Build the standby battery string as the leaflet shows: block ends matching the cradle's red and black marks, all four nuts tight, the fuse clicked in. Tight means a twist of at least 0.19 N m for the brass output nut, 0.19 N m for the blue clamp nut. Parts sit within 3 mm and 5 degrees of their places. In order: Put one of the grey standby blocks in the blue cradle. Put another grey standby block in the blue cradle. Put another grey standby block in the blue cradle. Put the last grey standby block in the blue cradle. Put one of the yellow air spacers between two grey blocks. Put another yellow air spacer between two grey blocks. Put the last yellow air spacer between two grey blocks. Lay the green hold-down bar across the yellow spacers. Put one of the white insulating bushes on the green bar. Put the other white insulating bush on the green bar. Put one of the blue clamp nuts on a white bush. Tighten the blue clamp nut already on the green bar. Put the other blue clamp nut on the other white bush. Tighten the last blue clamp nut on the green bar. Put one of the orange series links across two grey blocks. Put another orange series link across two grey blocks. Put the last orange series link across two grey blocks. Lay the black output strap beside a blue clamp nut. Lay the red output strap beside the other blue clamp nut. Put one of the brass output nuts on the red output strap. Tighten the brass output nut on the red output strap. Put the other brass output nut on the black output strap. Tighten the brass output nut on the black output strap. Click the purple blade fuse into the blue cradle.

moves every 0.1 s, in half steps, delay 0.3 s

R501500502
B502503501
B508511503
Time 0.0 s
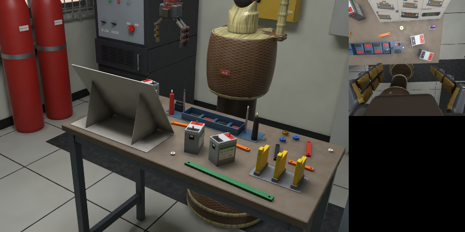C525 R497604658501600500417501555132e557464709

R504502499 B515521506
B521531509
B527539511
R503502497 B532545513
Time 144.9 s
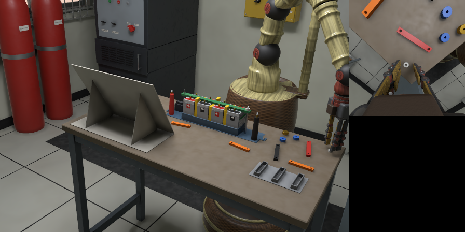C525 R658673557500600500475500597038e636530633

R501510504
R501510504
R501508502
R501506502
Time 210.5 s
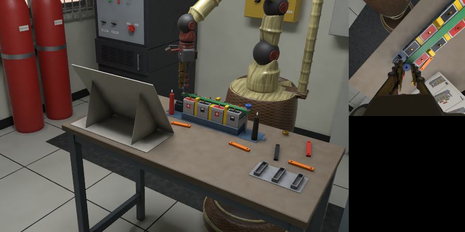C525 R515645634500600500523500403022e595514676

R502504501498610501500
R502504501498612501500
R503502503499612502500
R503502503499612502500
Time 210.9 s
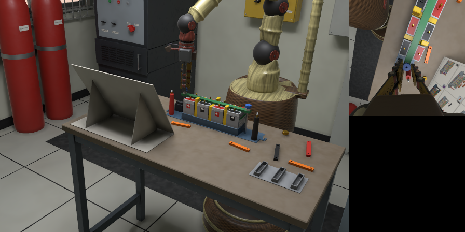C525 R514645634500600500461500408022e594514676

R503500503499612502500
R505500503499612502500
R505500503499612502500
R504500501499612502500
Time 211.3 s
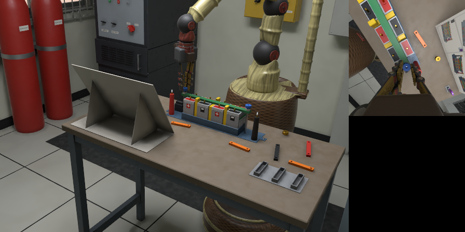C525 R514645634501600500406501467022e594514676

R504500501499612502500
R504500501499612502500
R504500501499610502500
R504500501499610502500
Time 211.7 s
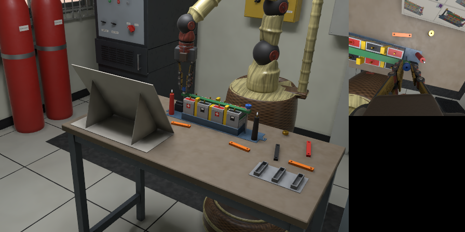C525 R515645634501600500413501549022e595514676

R504500501501610502500
R504500501500612500500
R504500501498612501500
R504500499499610502500
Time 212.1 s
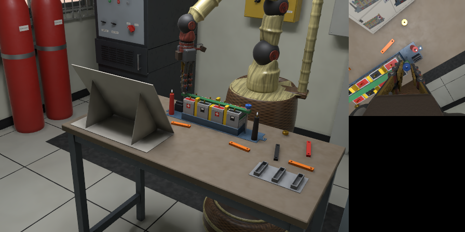C525 R515645634500600500478500597022e595514676

R504500499498610501500
R504500499498612501500
R502500499498612501500
R502500499499610502500
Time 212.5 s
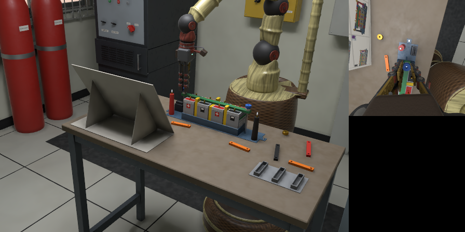C525 R515645634500600500557500582022e595514676

R502500499499610502500
R502500499499612502500
R502500499499612502500
R502500501499606502512
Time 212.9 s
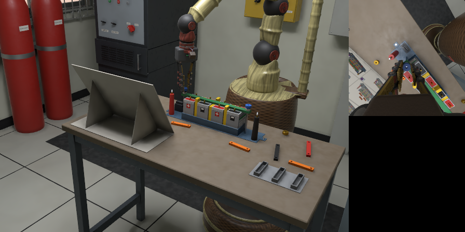C525 R515645634500600500599499513022e595514676

R502500501499588502500
R502500501499564502500
R502500501499534502500
hold
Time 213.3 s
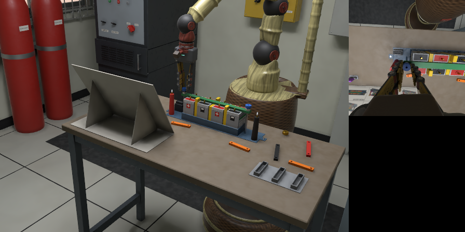C525 R515645634501600500578499437022e594514676

hold
hold
hold
hold
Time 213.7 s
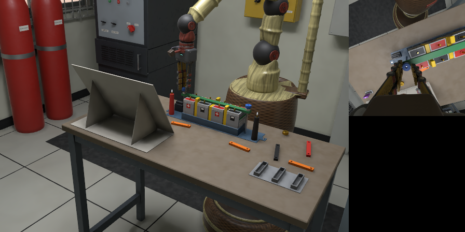C525 R515645634500600499562499422033e595514676

hold
hold
hold
R504498501
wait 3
R501500504502478499500
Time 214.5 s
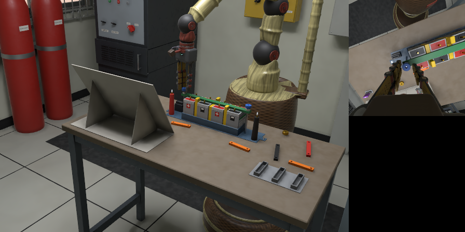C525 R515645634500600499562499422034e595514676

R502500506502450501500
R504500505502422499500
R505498503502402499500
R502498501500392500500
R502498501499390498500
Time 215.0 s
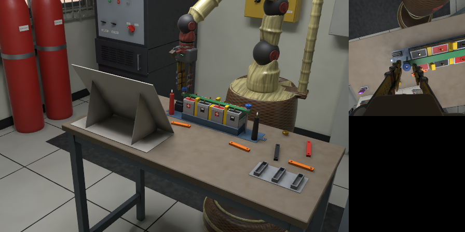C525 R515645634500600500580500440034e595514676

R503498503501390498500
R502498501502390499500
R502500501500390500500
R502500501499390498500
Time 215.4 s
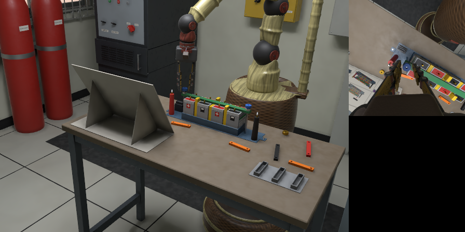C525 R515645634500600500599500517034e595514676

R503500503501390498500
R502498501502390499500
R502498501500390500500
R502498501500390500500
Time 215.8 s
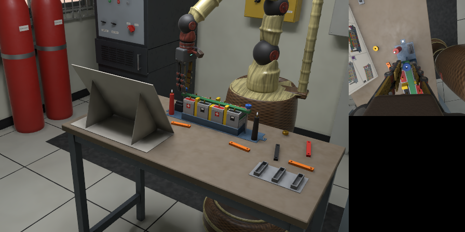C525 R515645634500600500554500584034e595514676

R503500503501390498500
R502500501501390498500
R502500501500390500500
R502498501500390500500
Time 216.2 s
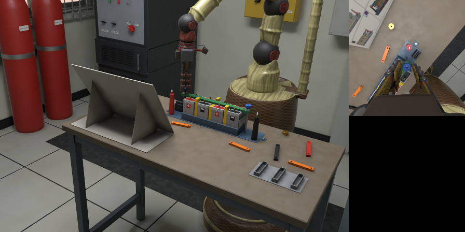C525 R515645634500600500474500597034e595514676

R503498503502390499500
R502500501502390499500
R502500501500390500500
R502500501499390498500
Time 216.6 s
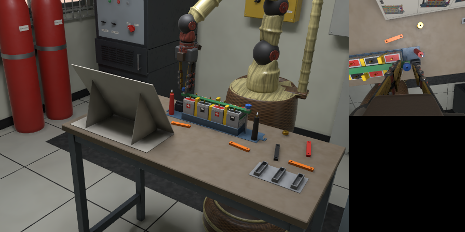C525 R515645634500600500411500546034e595514676

R503498503501390498500
R502498501502390499500
R502498501500390500500
R502500501500390500500
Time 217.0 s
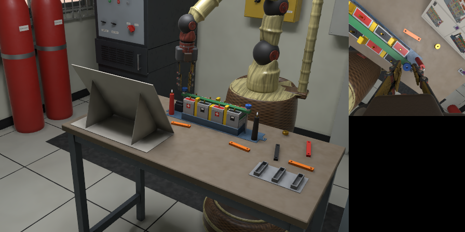C525 R515645634500600500406500465034e595514676

R503500503500390500500
R504500501500392500479
R502498501500412500500
R502498501502442499500
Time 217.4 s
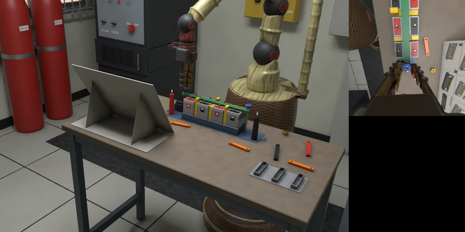C525 R515645634500600500463500407034e595514676

R503500503500490500500
R502500501500536500500
R502498501498576501500
R503498503498600501500
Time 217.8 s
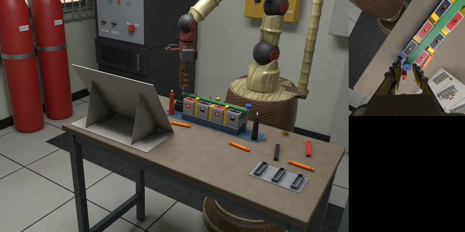C525 R515645634500600501517501401031e595514676

R503498503501610502500
R504498505501612502500
R504498505499612502500
R504498505498610501500
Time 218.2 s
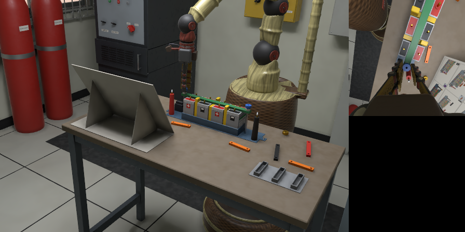C525 R515645634500600500459500409022e595514676

R504498505498610501500
R505498505501612502500
R505498505501612502500
R505498505499612502500
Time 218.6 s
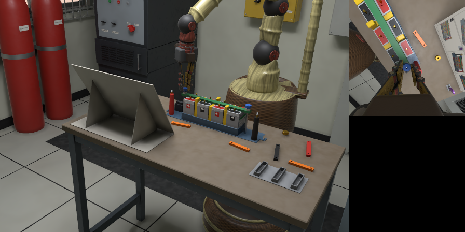C525 R515645634500600500405500469022e595514676

R505498505499612502500
R505498503501612502500
R505498503500612500500
R505498503501610502500
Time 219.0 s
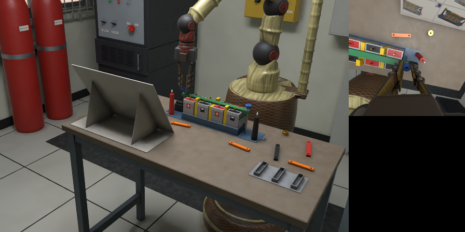C525 R514645634500600500414500550022e595514676

R505498503501610502500
R505498503499612502500
R505498503498612501500
R504498501498612501500
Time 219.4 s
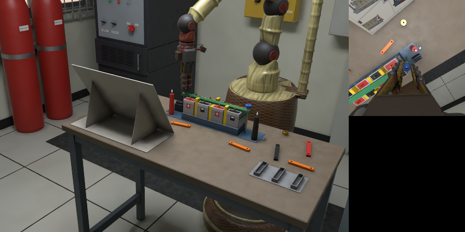C525 R515645634500600500479500598022e595514676

R504498501498612501500
R502498501499610502500
R502498501499610502500
R502498501499610502500
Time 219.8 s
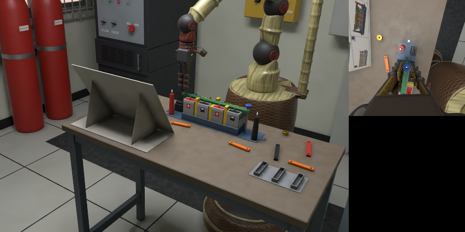C525 R515645634500600501559499581022e595514676

R502498501499610502500
R502498501499612504500
R502498501499612504500
R503498503499606504512
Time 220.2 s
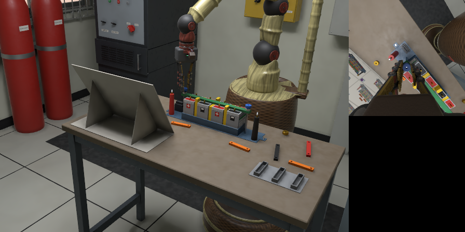C525 R515645634501600501599499511022e595514676

R503498503499586504500
R503498503501562502500
R503498503501534502500
hold
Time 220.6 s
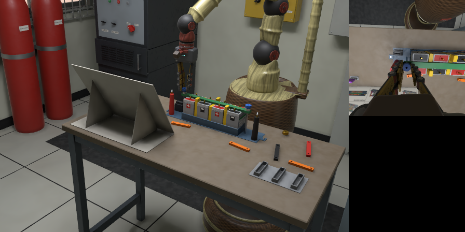C525 R515645634501600500577499436022e595514676

R502500501
hold
hold
hold
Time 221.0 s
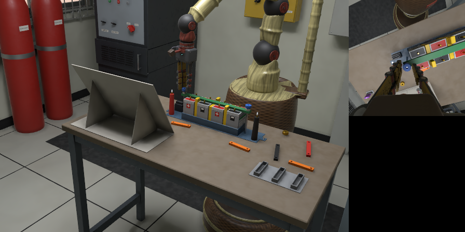C525 R515645634500600500561500421034e595514676

hold
R505500503500478500500
R505500503500450500500
R502498501500422500500
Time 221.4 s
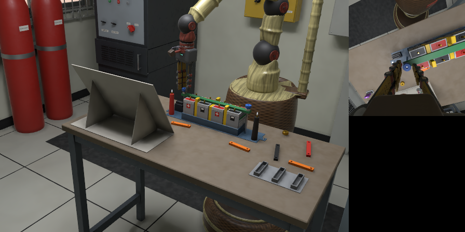C525 R515645634500600500562500421034e595514676

R502498501502402499500
R502498501501392498500
R502500501499388498500
R502500501500388500500
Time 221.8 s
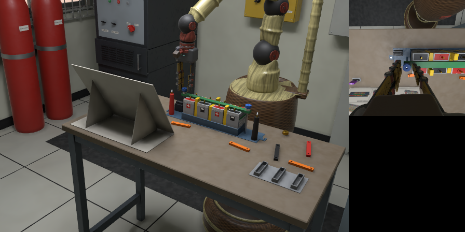C525 R515645634500600500593501465034e595514676

R503498503500390500500
R503498503502390499500
R502498501502390499500
R502500501501390498500
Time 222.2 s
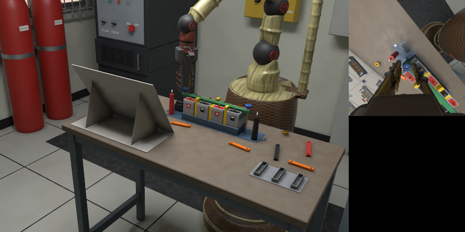C525 R515645634500600500589500546034e595514676

R502500501499390498500
R502500501500390500500
R503498503500390500500
R505498503502388499500
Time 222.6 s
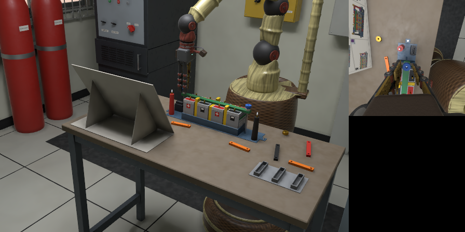C525 R515645634500600500526500597034e595514676

R502500501502388499500
R502500501502390499500
R502500501499390498500
R502498501499390498500
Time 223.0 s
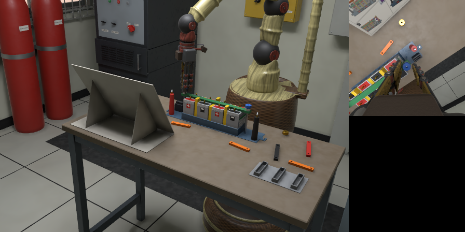C525 R515645634500600500445500584034e595514676

R502498501500390500500
R502500501500390500500
R503500503502390499500
R503500503502390499500
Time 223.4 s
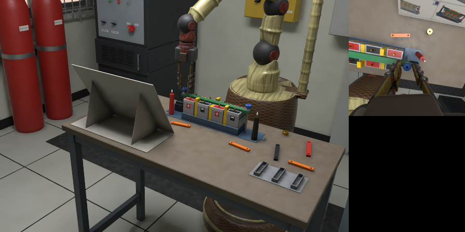C525 R515645634500600500401500516034e595514676

R502498501500388500500
R502498501500388500500
R502498501500390500500
R504500501502390499500
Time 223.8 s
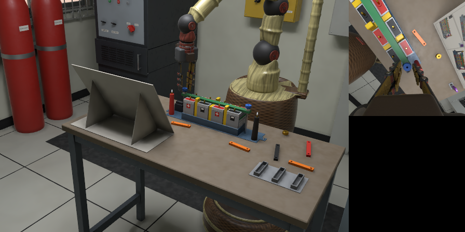C525 R515645634500600500422500437034e595514676

R502500501502394499479
R502500501499412498500
R503498503499440498500
R503498503500490500500
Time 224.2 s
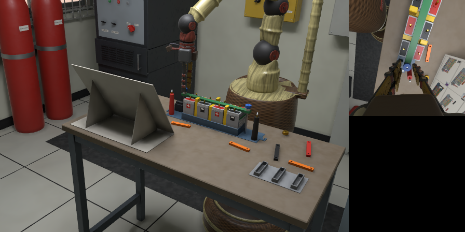C525 R515645634500600501493501400034e595514676

R502498501499538502500
R502500501499576502500
R503500503500600500500
R503500503500610500500
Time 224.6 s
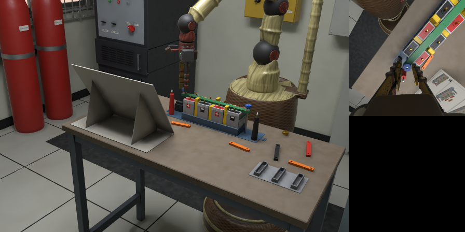C525 R515645634500600500505500400024e595514676

R503500503500612500500
R503500503501612502500
R505500505499612502500
R505500505499610502500
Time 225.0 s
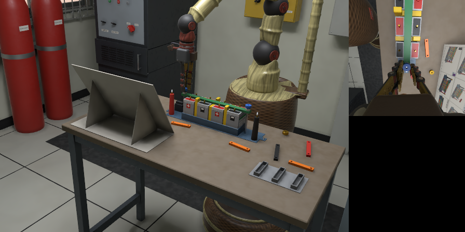C525 R515645634500600500433500426022e595514676

R505500505498610501500
R505500505500612500500
R505500505501612502500
R505500503501612502500
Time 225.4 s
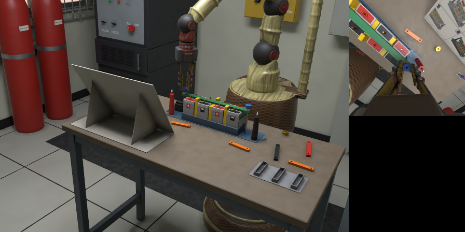C525 R515645634500600500400500499022e595514676

R505500503501612502500
R505500503501612502500
R505500503501612502500
R505500503501612502500
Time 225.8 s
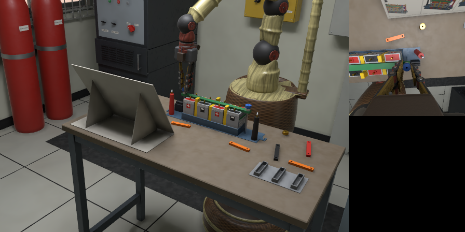C525 R514645634500600500432500574022e595514676

R505500503501612502500
R505500503499612502500
R505500503499612502500
R505500503498610501500
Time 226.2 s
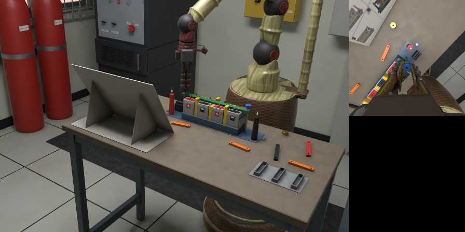C525 R515645634500600500509500600022e595514676

R504500501498610501500
R504500501499612502500
R504500501499612502500
R504500501499610502500
